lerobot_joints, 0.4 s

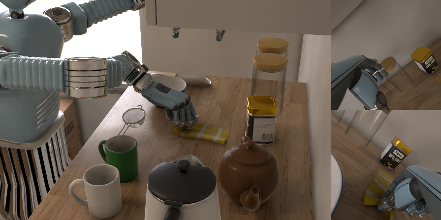R joints 100 40 -92 119 42 -90 114, 537 -5 16, 3 0 -100, 99 -13 3, 0, tips 19 80 126, 18 97 126, 7 70 74, -10 65 58, -22 62 51. L joints 83 71 -34 119 67 -95 59, 550 156 244, 1 1 -100, -100 0 -1, 108, tips 16 -23 126, 25 -155 127, 6 -155 127, -11 -156 122, -28 -156 103. Torso joints 337. Camera 787 -1080 681, -24 84 -48, 97 25 -3
{"right_j1.pos": 100.3, "right_j2.pos": 40.2, "right_j3.pos": -92.1, "right_j4.pos": 119.3, "right_j5.pos": 42.2, "right_j6.pos": -89.7, "right_j7.pos": 114.4, "right_grip.pos": 0, "right_thumb_x.pos": 18.8, "right_thumb_y.pos": 80.3, "right_thumb_z.pos": 125.8, "right_index_x.pos": 18.0, "right_index_y.pos": 97.2, "right_index_z.pos": 126.4, "right_middle_x.pos": 6.6, "right_middle_y.pos": 70.3, "right_middle_z.pos": 73.7, "right_ring_x.pos": -10.0, "right_ring_y.pos": 64.6, "right_ring_z.pos": 57.7, "right_little_x.pos": -22.0, "right_little_y.pos": 62.4, "right_little_z.pos": 50.5, "left_j1.pos": 82.8, "left_j2.pos": 71.5, "left_j3.pos": -34.4, "left_j4.pos": 118.5, "left_j5.pos": 67.1, "left_j6.pos": -94.9, "left_j7.pos": 59.4, "left_grip.pos": 100, "left_thumb_x.pos": 16.2, "left_thumb_y.pos": -22.9, "left_thumb_z.pos": 126.4, "left_index_x.pos": 24.9, "left_index_y.pos": -155.2, "left_index_z.pos": 127.3, "left_middle_x.pos": 6.5, "left_middle_y.pos": -155.1, "left_middle_z.pos": 127.3, "left_ring_x.pos": -11.3, "left_ring_y.pos": -155.9, "left_ring_z.pos": 122.4, "left_little_x.pos": -27.9, "left_little_y.pos": -155.7, "left_little_z.pos": 103.1, "t1.pos": 337.4}

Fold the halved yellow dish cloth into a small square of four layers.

{"right_j1.pos": 101.6, "right_j2.pos": 41.2, "right_j3.pos": -90.7, "right_j4.pos": 118.6, "right_j5.pos": 44.0, "right_j6.pos": -89.5, "right_j7.pos": 112.4, "right_grip.pos": 0, "right_thumb_x.pos": 16.8, "right_thumb_y.pos": 88.4, "right_thumb_z.pos": 122.9, "right_index_x.pos": 18.9, "right_index_y.pos": 89.2, "right_index_z.pos": 124.5, "right_middle_x.pos": 7.6, "right_middle_y.pos": 69.3, "right_middle_z.pos": 69.7, "right_ring_x.pos": -10.3, "right_ring_y.pos": 64.8, "right_ring_z.pos": 57.8, "right_little_x.pos": -20.8, "right_little_y.pos": 61.9, "right_little_z.pos": 51.1, "left_j1.pos": 82.8, "left_j2.pos": 71.5, "left_j3.pos": -34.4, "left_j4.pos": 118.6, "left_j5.pos": 67.1, "left_j6.pos": -95.0, "left_j7.pos": 59.4, "left_grip.pos": 100, "left_thumb_x.pos": 16.2, "left_thumb_y.pos": -22.9, "left_thumb_z.pos": 126.4, "left_index_x.pos": 24.9, "left_index_y.pos": -155.2, "left_index_z.pos": 127.3, "left_middle_x.pos": 6.5, "left_middle_y.pos": -155.1, "left_middle_z.pos": 127.3, "left_ring_x.pos": -11.3, "left_ring_y.pos": -155.9, "left_ring_z.pos": 122.4, "left_little_x.pos": -27.9, "left_little_y.pos": -155.7, "left_little_z.pos": 103.1, "t1.pos": 337.3}
